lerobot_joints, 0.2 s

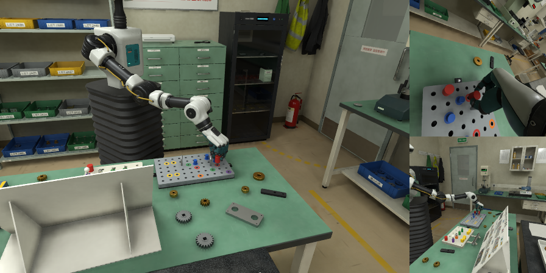R joints 54 -9 43 -3 -58 -5, 708 -124 65, 0 0 -100, 98 18 0, 9, tips 16 28 124, 16 60 126, 7 45 62, -10 43 56, -22 41 51. Torso joints 352. Base. Camera 1183 -925 624, -51 74 -45, 82 58 3
{"j1.pos": 54.4, "j2.pos": -8.7, "j3.pos": 42.6, "j4.pos": -2.6, "j5.pos": -58.5, "j6.pos": -4.8, "grip.pos": 10, "thumb_x.pos": 15.6, "thumb_y.pos": 28.3, "thumb_z.pos": 124.2, "index_x.pos": 15.7, "index_y.pos": 60.1, "index_z.pos": 125.8, "middle_x.pos": 6.8, "middle_y.pos": 44.7, "middle_z.pos": 62.4, "ring_x.pos": -9.8, "ring_y.pos": 43.1, "ring_z.pos": 55.9, "little_x.pos": -21.7, "little_y.pos": 41.3, "little_z.pos": 51.0, "t1.pos": 351.8, "forward.pos": 0.0, "left.pos": 0.0, "turn_left.pos": 0.0}

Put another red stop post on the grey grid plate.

{"j1.pos": 52.8, "j2.pos": -9.0, "j3.pos": 44.2, "j4.pos": -3.8, "j5.pos": -57.3, "j6.pos": -4.9, "grip.pos": 0, "thumb_x.pos": 17.8, "thumb_y.pos": 47.1, "thumb_z.pos": 118.3, "index_x.pos": 18.8, "index_y.pos": 41.2, "index_z.pos": 118.9, "middle_x.pos": 6.8, "middle_y.pos": 44.7, "middle_z.pos": 62.2, "ring_x.pos": -9.9, "ring_y.pos": 43.3, "ring_z.pos": 55.7, "little_x.pos": -21.1, "little_y.pos": 40.9, "little_z.pos": 51.3, "t1.pos": 351.8, "forward.pos": -0.1, "left.pos": 0.0, "turn_left.pos": 0.0}
